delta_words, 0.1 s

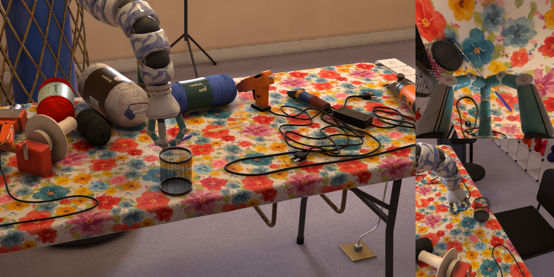R -97 790 1514, 13 98 -15, 11 14 98, 0, tips 0 -6 132, 9 5 130, -5 4 132. Camera 846, 0 45 89, 100 -1 0

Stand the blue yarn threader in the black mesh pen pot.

R up 4 tipaway 0t500503498i500500500m504497497
